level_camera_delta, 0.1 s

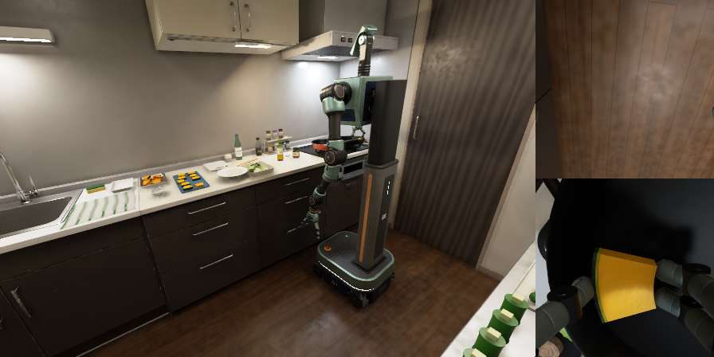R 834 425 2023, 19 98 -3, -97 19 17, 43, tips 0 -30 145, 12 29 146, -12 29 146. L 233 855 1214, -13 99 2, 55 9 -83, 126, tips 0 75 145, 12 -74 147, -12 -74 147. Base. Camera 1359, -2 36 93, 100 6 0

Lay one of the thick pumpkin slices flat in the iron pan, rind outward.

R500504500500500500486t500505499i500496499m500495499 L500500500500500500500 B500500500
